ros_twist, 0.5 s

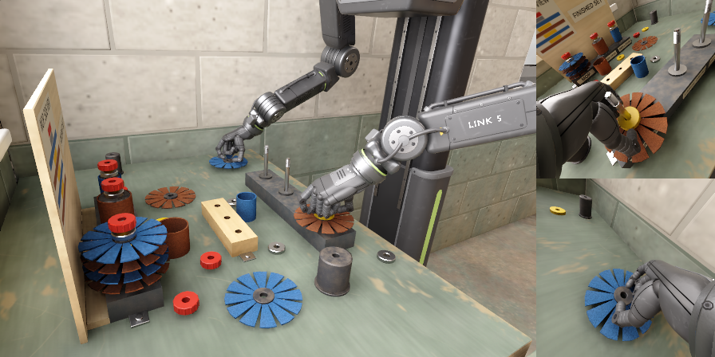R 313 -288 10, 27 18 -95, 56 -83 0, 16, tips 14 19 91, 14 58 91, 5 36 59, -8 34 52, -18 33 47. L 291 152 52, -10 -25 -96, -94 34 1, 30, tips 12 -10 91, 13 -69 92, 5 -36 62, -8 -33 53, -18 -33 49. Base. Camera 658 595 358, -44 -81 -39, -88 46 4

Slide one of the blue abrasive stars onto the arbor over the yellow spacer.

right_twist: {linear: {x: -0.004, y: 0.079, z: 0.168}, angular: {x: 0.00, y: 0.00, z: 0.09}}
right_gripper: {position: 0.001}
right_thumb: {thumb_x: 0.000, thumb_y: -0.001, thumb_z: 0.001}
right_index: {index_x: -0.001, index_y: 0.000, index_z: 0.001}
right_middle: {middle_x: 0.000, middle_y: 0.002, middle_z: -0.005}
right_ring: {ring_x: 0.000, ring_y: 0.002, ring_z: -0.003}
right_little: {little_x: -0.001, little_y: 0.002, little_z: -0.002}
left_twist: {linear: {x: 0.085, y: 0.120, z: 0.090}, angular: {x: 0.19, y: -0.16, z: 0.37}}
left_gripper: {position: 0.030}
left_thumb: {thumb_x: 0.000, thumb_y: 0.000, thumb_z: 0.000}
left_index: {index_x: 0.000, index_y: 0.000, index_z: 0.000}
left_middle: {middle_x: 0.000, middle_y: 0.000, middle_z: 0.000}
left_ring: {ring_x: 0.000, ring_y: -0.003, ring_z: 0.004}
left_little: {little_x: -0.001, little_y: 0.000, little_z: 0.003}
cmd_vel: {linear: {x: 0.000, y: 0.000}, angular: {z: 0.000}}
